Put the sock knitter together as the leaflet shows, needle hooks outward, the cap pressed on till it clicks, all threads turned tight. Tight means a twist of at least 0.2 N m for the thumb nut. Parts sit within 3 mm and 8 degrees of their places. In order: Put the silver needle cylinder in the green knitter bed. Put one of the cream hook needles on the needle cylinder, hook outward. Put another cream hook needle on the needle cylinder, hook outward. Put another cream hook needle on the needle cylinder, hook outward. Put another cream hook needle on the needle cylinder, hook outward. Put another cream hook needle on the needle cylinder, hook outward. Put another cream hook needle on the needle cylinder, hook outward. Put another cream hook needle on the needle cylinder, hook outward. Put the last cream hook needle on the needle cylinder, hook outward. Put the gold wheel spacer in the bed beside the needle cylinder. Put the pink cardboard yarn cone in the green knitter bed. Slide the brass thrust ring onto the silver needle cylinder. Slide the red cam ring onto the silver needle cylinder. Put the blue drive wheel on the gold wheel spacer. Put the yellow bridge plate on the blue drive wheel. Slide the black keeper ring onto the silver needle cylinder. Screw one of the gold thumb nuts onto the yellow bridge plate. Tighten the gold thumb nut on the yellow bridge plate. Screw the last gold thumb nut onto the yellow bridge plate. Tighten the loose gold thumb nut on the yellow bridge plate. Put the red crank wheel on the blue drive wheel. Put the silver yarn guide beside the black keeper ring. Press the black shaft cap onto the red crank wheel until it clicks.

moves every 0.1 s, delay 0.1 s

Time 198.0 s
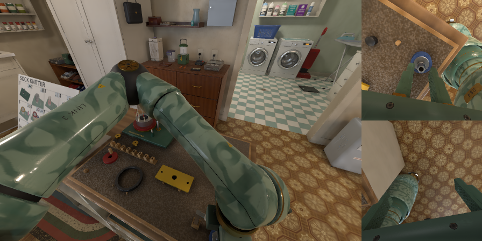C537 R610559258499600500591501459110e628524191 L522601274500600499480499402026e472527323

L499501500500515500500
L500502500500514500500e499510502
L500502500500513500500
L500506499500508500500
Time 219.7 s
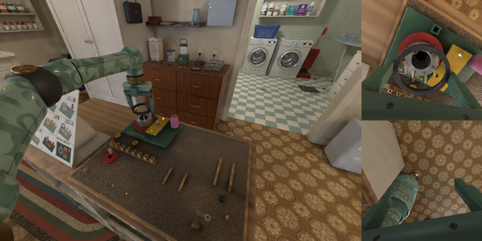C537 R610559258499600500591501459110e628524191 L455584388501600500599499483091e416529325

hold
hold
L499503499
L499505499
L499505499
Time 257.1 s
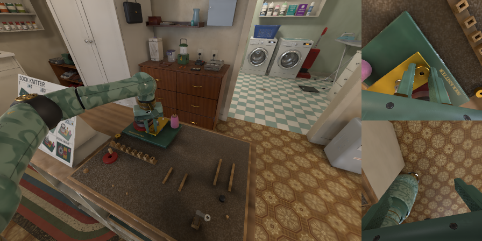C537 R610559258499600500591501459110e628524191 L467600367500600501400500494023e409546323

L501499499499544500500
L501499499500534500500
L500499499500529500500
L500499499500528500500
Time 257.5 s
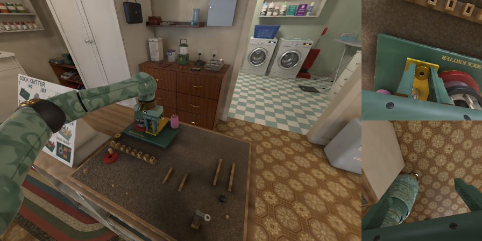C537 R610559258499600500591501459110e628524191 L467600367500600500410500543023e410548323

L500499499500529500500e499501499
L500499499500529499500
L500499499500528499500
L500499500500526500500
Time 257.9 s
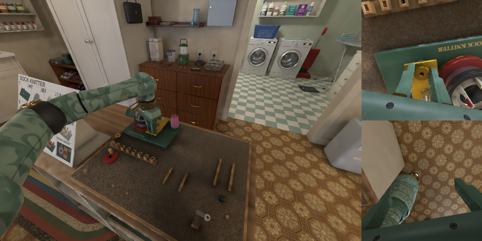C537 R610559258499600500591501459110e628524191 L467600367501600500440500580025e410549323

L500500500500517500500
hold
L500500499
hold
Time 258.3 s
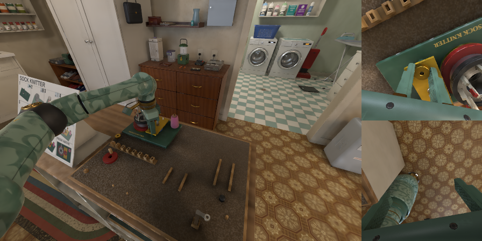C537 R610559258499600500591501459110e628524191 L467600368501600500452500588024e410550323

L500500499500500500510
L500500499500500500507
hold
hold
L499499500500496500500
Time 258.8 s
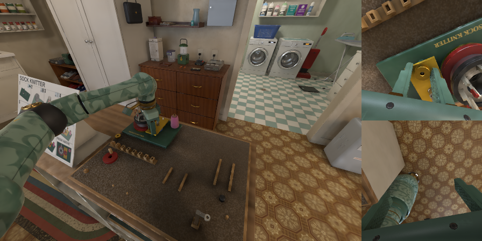C537 R610559258499600500591501459110e628524191 L467600367501600500452500588031e410550323

L499499500500478500500
L500499500500459500500
L500499500500451500500
L500499499500449500500
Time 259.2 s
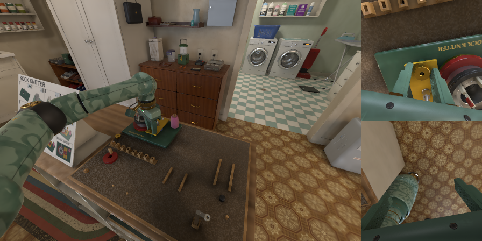C537 R610559258499600500591501459110e628524191 L467600367501600500426501568031e410549323

L500499499500449500500
L500500499500449500500
L500500500500449500500
L500499500500453500500e500490501
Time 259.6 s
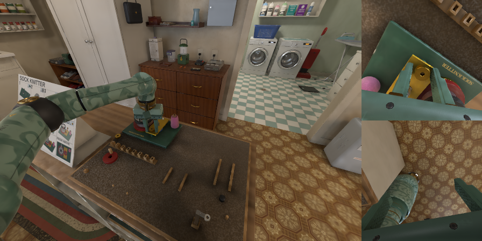C537 R610559258499600500591501459110e628524191 L467600367501600500400501496031e409546323

L499499500500472500500
L499499500500491500468
hold
hold
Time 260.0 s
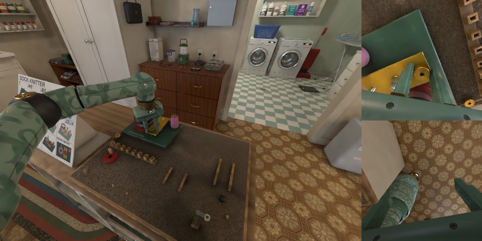C537 R610559258499600500591501459110e628524191 L467600367501600500412501452025e409544323

hold
L501499500500502500500
L501499500500513500500
L501499500500525500500
L500499500500530500500
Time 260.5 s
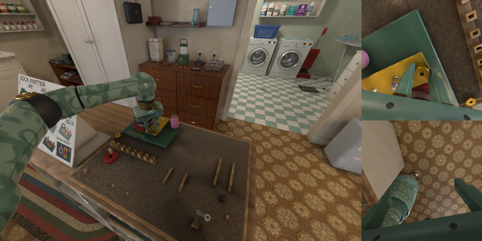C537 R610559258499600500591501459110e628524191 L467600367501600500409501459024e409544323

L501499499501531500500
L501499499501531500500
L500500500500530500500
L500500500500529500500
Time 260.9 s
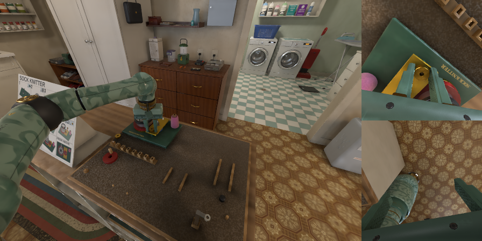C537 R610559258499600500591501459110e628524191 L467600367500600500400500508025e409546323

L501500499500528500500
L501500499500527500500
L500500499500527499500
L500500499499527499500
